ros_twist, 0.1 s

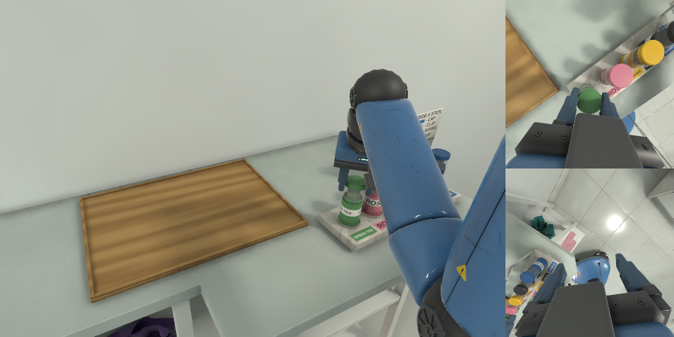R 637 -213 205, 0 0 -100, -17 -99 0, 94. L 461 231 117, 36 -8 -93, -22 -98 0, 41. Base. Camera -103 397 475, 86 6 -51, 8 -100 1

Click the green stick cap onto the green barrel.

right_twist: {linear: {x: 0.000, y: 0.000, z: 0.000}, angular: {x: 0.00, y: 0.00, z: 0.00}}
right_gripper: {position: 0.094}
left_twist: {linear: {x: -0.002, y: -0.002, z: -0.056}, angular: {x: -0.05, y: 0.09, z: 0.00}}
left_gripper: {position: 0.032}
cmd_vel: {linear: {x: 0.000, y: 0.000}, angular: {z: 0.00}}
